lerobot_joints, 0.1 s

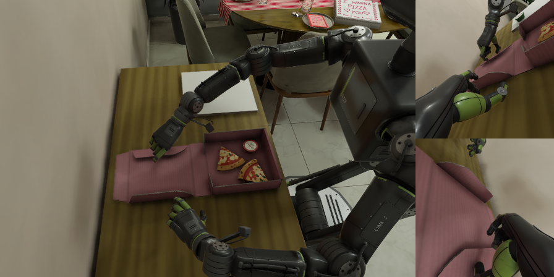R joints 72 13 -85 49 89 -24 -41, 699 -3 819, 43 6 -90, 43 87 26, 36, tips 15 12 111, 15 82 113, 6 44 74, -10 40 66, -22 40 59. L joints 43 40 -25 67 93 -67 -64, 599 275 847, 23 -25 -94, -47 82 -33, 42, tips 72 -58 101, 20 -129 108, 3 -101 127, -14 -69 117, -24 -51 94. Torso joints 372. Base. Camera 554 612 1683, -2 -62 -78, -100 2 1
{"right_j1.pos": 71.9, "right_j2.pos": 12.6, "right_j3.pos": -84.9, "right_j4.pos": 48.7, "right_j5.pos": 89.4, "right_j6.pos": -24.2, "right_j7.pos": -41.3, "right_grip.pos": 37, "right_thumb_x.pos": 15.3, "right_thumb_y.pos": 12.0, "right_thumb_z.pos": 110.7, "right_index_x.pos": 15.0, "right_index_y.pos": 81.8, "right_index_z.pos": 112.6, "right_middle_x.pos": 5.9, "right_middle_y.pos": 43.6, "right_middle_z.pos": 73.8, "right_ring_x.pos": -9.7, "right_ring_y.pos": 40.3, "right_ring_z.pos": 66.4, "right_little_x.pos": -21.7, "right_little_y.pos": 39.5, "right_little_z.pos": 59.2, "left_j1.pos": 43.3, "left_j2.pos": 39.7, "left_j3.pos": -24.8, "left_j4.pos": 67.0, "left_j5.pos": 92.7, "left_j6.pos": -66.5, "left_j7.pos": -63.9, "left_grip.pos": 44, "left_thumb_x.pos": 71.8, "left_thumb_y.pos": -58.0, "left_thumb_z.pos": 101.2, "left_index_x.pos": 20.3, "left_index_y.pos": -129.4, "left_index_z.pos": 108.5, "left_middle_x.pos": 2.9, "left_middle_y.pos": -101.1, "left_middle_z.pos": 127.0, "left_ring_x.pos": -13.8, "left_ring_y.pos": -68.6, "left_ring_z.pos": 116.8, "left_little_x.pos": -23.7, "left_little_y.pos": -50.9, "left_little_z.pos": 94.0, "t1.pos": 371.6, "forward.pos": 0.0, "left.pos": 0.0, "turn_left.pos": 0.0}

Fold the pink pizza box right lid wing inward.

{"right_j1.pos": 71.4, "right_j2.pos": 12.5, "right_j3.pos": -84.5, "right_j4.pos": 48.3, "right_j5.pos": 90.0, "right_j6.pos": -23.9, "right_j7.pos": -42.5, "right_grip.pos": 39, "right_thumb_x.pos": 14.9, "right_thumb_y.pos": 10.1, "right_thumb_z.pos": 111.6, "right_index_x.pos": 15.0, "right_index_y.pos": 81.6, "right_index_z.pos": 112.6, "right_middle_x.pos": 5.8, "right_middle_y.pos": 43.6, "right_middle_z.pos": 74.6, "right_ring_x.pos": -9.7, "right_ring_y.pos": 40.4, "right_ring_z.pos": 66.6, "right_little_x.pos": -20.7, "right_little_y.pos": 39.6, "right_little_z.pos": 58.9, "left_j1.pos": 43.3, "left_j2.pos": 39.6, "left_j3.pos": -24.8, "left_j4.pos": 66.9, "left_j5.pos": 92.6, "left_j6.pos": -66.6, "left_j7.pos": -63.9, "left_grip.pos": 27, "left_thumb_x.pos": 58.2, "left_thumb_y.pos": -103.0, "left_thumb_z.pos": 73.4, "left_index_x.pos": 26.2, "left_index_y.pos": -141.0, "left_index_z.pos": 99.0, "left_middle_x.pos": 4.2, "left_middle_y.pos": -148.0, "left_middle_z.pos": 107.5, "left_ring_x.pos": -16.9, "left_ring_y.pos": -139.3, "left_ring_z.pos": 103.0, "left_little_x.pos": -40.0, "left_little_y.pos": -117.8, "left_little_z.pos": 90.0, "t1.pos": 371.5, "forward.pos": 0.0, "left.pos": 0.0, "turn_left.pos": 0.0}
